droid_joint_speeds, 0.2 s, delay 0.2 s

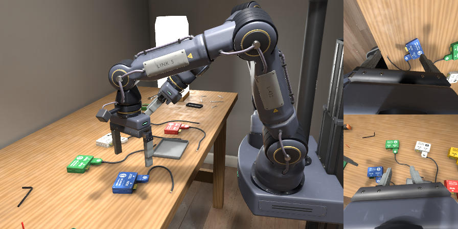R joints -53 32 -2 97 -62 46 80, 479 99 189, 70 9 -71, 12 -99 0, 50. L joints 2 19 -5 87 -19 73 61, 468 321 136, 0 0 -100, 88 -47 0, 110. Torso joints 401. Camera 207 1003 514, 20 -92 -34, -98 -20 -3

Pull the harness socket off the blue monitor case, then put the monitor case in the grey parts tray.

[0.00, 0.01, 0.00, -0.01, 0.00, 0.00, 0.00, 0.55, -0.06, 0.26, -0.12, -0.10, 0.08, -0.14, 0.71, 0.29, 0.000]
